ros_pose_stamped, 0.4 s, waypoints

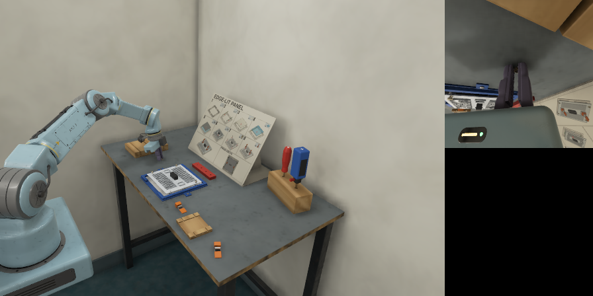R 624 395 814, 13 -17 -98, 80 60 0, 8. Base. Camera 71 -796 1481, 55 72 -43, 81 -59 4
pose: {position: {x: 0.6243, y: 0.3947, z: 0.8140}, orientation: {x: 0.444, y: 0.889, z: -0.050, w: 0.097}}
gripper: {position: 0.0076}
base: {forward: 0.0000, left: 0.0000, turn_left: 0.000}

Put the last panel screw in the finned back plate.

pose: {position: {x: 0.6241, y: 0.3941, z: 0.8281}, orientation: {x: 0.447, y: 0.889, z: -0.042, w: 0.088}}
gripper: {position: 0.0000}
base: {forward: 0.0000, left: 0.0001, turn_left: 0.000}
